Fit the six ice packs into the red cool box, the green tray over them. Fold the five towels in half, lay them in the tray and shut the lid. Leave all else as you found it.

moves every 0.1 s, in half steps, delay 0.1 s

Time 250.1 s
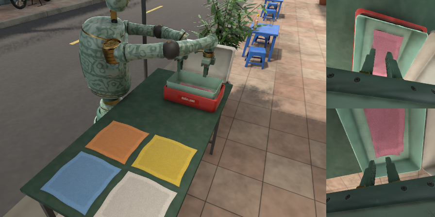C536 R571662567500600500543500590024e512603527 L532662588500600500543500590024e498617651

hold
R500500500499500499500 B499498497
B495491488
R499498499500500500500 B490482477
B484473465
B480467457
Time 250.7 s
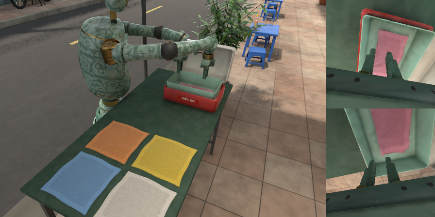C536 R569662559500600499546501589024e508603519 L530662581500600499546501589024e498618644

B478464452
B478463451
B479464452
B481468457
B485475466
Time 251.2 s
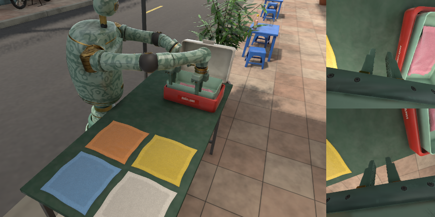C536 R550662511500600500561500580024e484603484 L515662540500600500561500579024e495617609

B490483478
B495491489
B498493491
B499485481
B497473466
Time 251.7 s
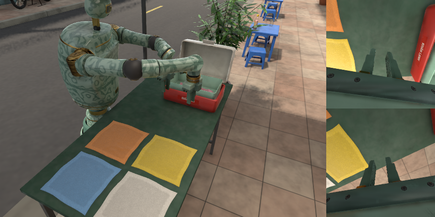C536 R539662492500600500567500574024e470603469 L507662523500600500567500574024e492617592

B495462454
B494456446
B494455444
B494457446
B494462453
